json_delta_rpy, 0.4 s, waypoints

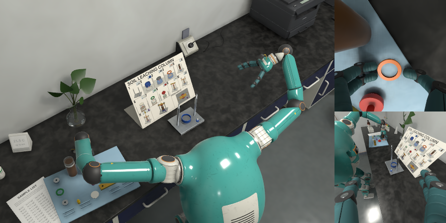R 416 -379 1145, 9 83 -55, 100 -8 4, 126, tips 0 -75 146, 12 74 147, -12 74 147. L 414 541 828, 0 0 -100, 86 -51 0, 49, tips 0 33 130, 12 -32 130, -12 -32 130. Base. Camera -676 599 2467, 59 -28 -76, -40 -92 2

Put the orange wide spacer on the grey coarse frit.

{"right": {"position": {"x": 0.1, "y": 0.1, "z": -0.1}}, "left": {"position": {"x": 0.0, "y": 0.0, "z": -0.2}, "grip": 0.28, "thumb": {"thumb_x": 0.0, "thumb_y": -5.0, "thumb_z": 0.0}, "index": {"index_x": 0.0, "index_y": 2.2, "index_z": 0.0}, "middle": {"middle_x": 0.0, "middle_y": 9.0, "middle_z": 0.0}}, "base": {"forward": -0.2, "left": -0.1, "turn_left": 0.0}}
